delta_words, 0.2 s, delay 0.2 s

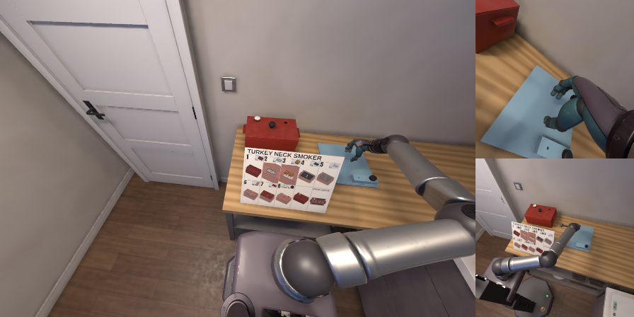R 596 658 522, 0 100 0, 12 0 99, 48, tips 15 15 125, 24 78 126, 6 78 125, -10 40 66, -21 39 59. Base. Camera 792, 0 80 60, 100 0 0

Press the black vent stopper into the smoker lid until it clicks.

R right 105 down 20 near 64 tipaway 0 open 1t500500500i500501500m500500500r500500499l500500499 B500500500
